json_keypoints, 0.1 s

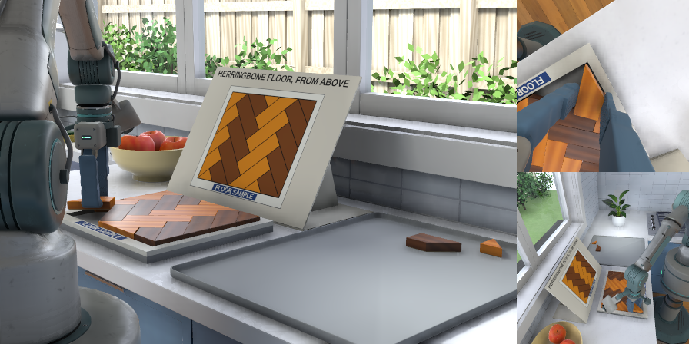R 297 539 43, 0 1 -100, 53 85 1, 38. Base. Camera -115 -853 379, 47 86 -20, 88 -48 -1
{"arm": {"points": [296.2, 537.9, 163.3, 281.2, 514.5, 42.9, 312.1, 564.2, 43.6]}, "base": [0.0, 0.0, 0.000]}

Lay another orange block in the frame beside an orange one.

{"arm": {"points": [296.5, 537.9, 162.9, 277.6, 508.2, 42.5, 316.4, 570.6, 43.4]}, "base": [0.0, -0.2, 0.000]}
